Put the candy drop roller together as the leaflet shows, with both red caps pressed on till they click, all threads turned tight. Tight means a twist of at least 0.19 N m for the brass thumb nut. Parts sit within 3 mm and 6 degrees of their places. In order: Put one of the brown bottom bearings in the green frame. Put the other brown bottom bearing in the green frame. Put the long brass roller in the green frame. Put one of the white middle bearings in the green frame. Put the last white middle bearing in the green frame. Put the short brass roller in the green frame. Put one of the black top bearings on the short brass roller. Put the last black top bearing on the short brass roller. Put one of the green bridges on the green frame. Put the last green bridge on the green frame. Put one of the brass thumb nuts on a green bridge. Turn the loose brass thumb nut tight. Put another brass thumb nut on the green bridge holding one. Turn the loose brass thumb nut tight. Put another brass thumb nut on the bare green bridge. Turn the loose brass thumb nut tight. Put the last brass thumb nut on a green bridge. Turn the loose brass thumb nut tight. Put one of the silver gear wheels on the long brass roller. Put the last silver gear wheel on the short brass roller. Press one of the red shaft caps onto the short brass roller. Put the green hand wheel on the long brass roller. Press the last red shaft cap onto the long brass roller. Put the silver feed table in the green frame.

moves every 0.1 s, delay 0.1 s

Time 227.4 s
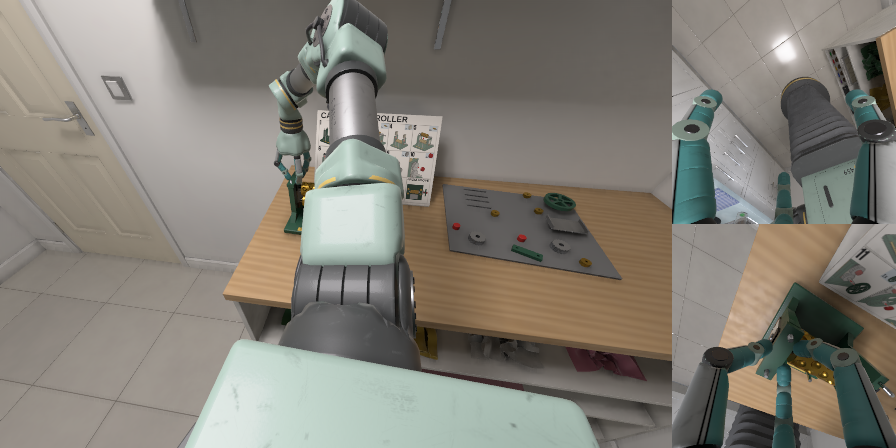C542 R469607422497600503598503483026t500476646i518510646m483510645e505515366 L394537245500600500518500598142t500582647i571459647m429459647e415497180 E420542

hold
hold
hold
hold
R502497498
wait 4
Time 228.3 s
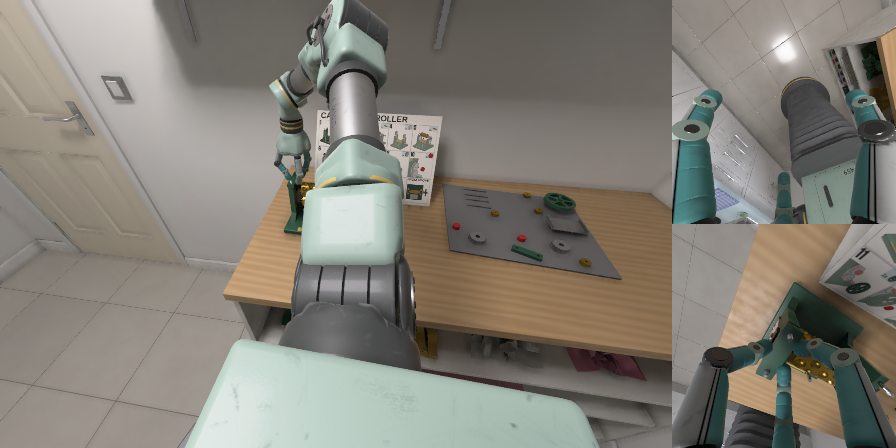C542 R469607421497600503598503483026t500476646i518510646m483510645e505515366 L394537245500600500518500598142t500582647i571459647m429459647e415497180 E420542

Rt500505498i501498499m501497499
Rt500501500i499500500m500500501
Rt500499500i501501500m499501500
Rt500497500i503501500m497501500
Rt500496499i504502500m496501499
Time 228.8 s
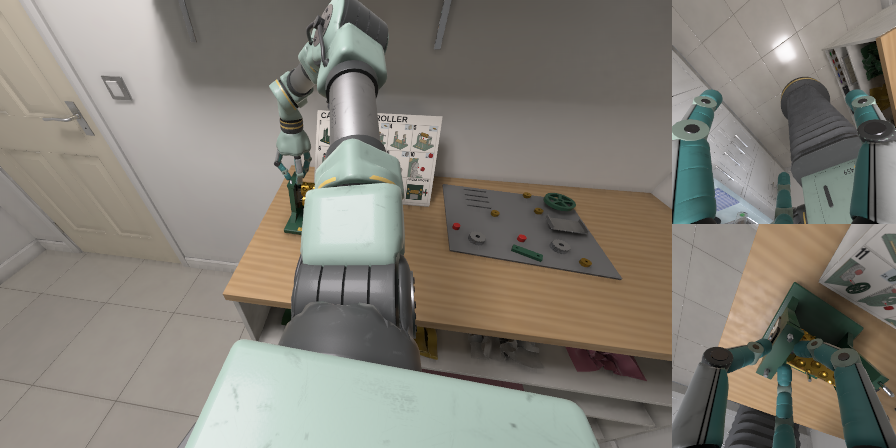C542 R469607421497600503598503483028t500475647i518511646m483511646e505515366 L394537245500600500518500598142t500582647i571459647m429459647e415497180 E420542

R501499499t500496499i506503500m494503500
Rt500497500i505503501m494503501
hold
R501495498i502501501
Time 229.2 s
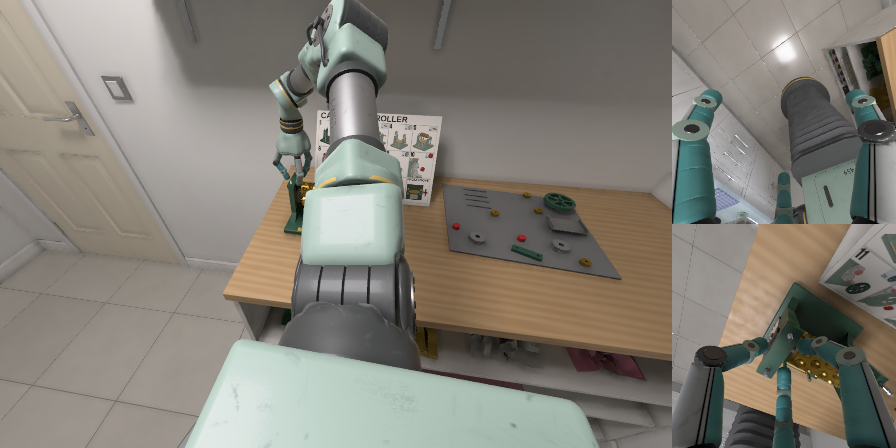C542 R469607422497600503598503483039t500471646i523514646m478513645e505515366 L394537245500600500518500598142t500582647i571459647m429459647e415497180 E420542

R501489498
R501482498
R501476498m499501500
R501473498t500499500i502501500m498501500
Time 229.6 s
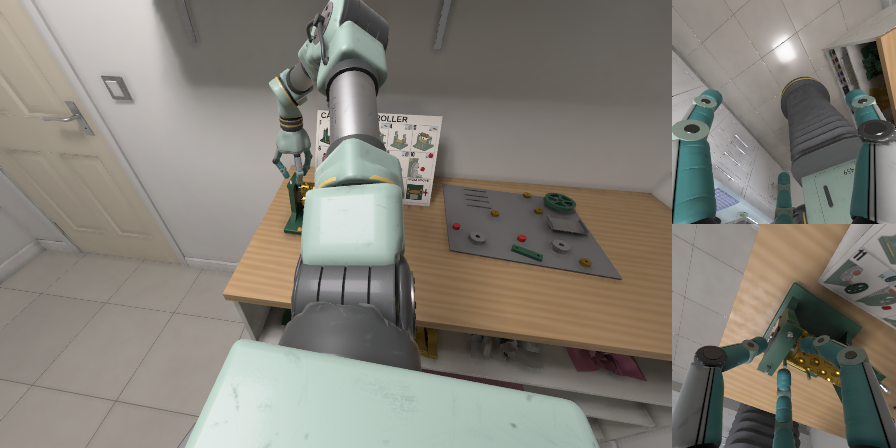C542 R469605421497600503598503483042t500470646i525515647m476514646e505514366 L394537245500600500518500598142t500582647i571459647m429459647e415497180 E420542

R501472498
R501477499
R501485499
hold
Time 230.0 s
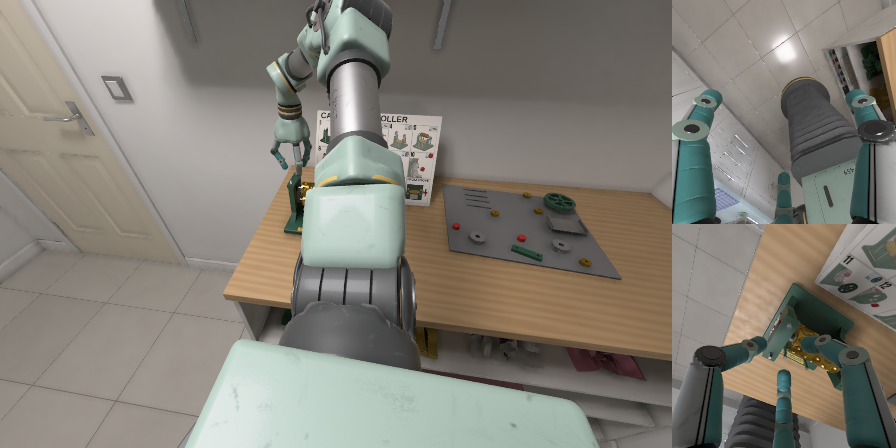C542 R469597422497600503598503483045t500469646i526516647m474515646e505510364 L394537245500600500518500598142t500582647i571459647m429459647e415497180 E420542

hold
R501498498
hold
hold
B494498500
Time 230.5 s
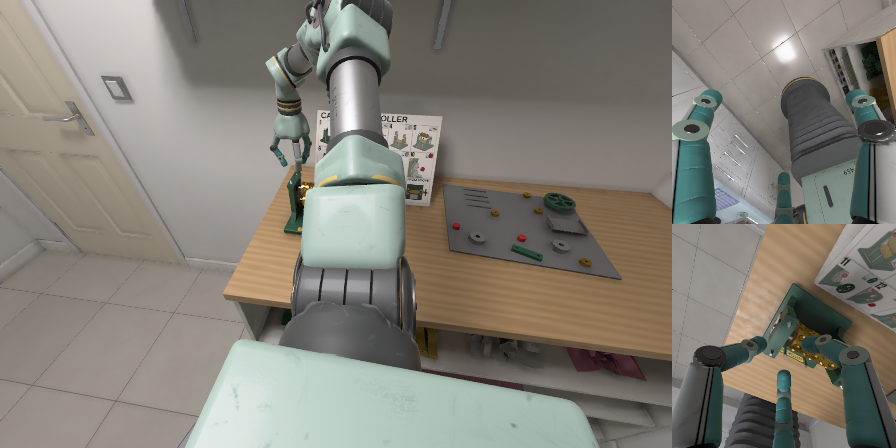C542 R469595422497600503598503483045t500469646i527516647m474515646e505509363 L394537245500600500518500598142t500582647i571459647m429459647e415497180 E420542

B483495500
B470491500
B459488500
B448485500
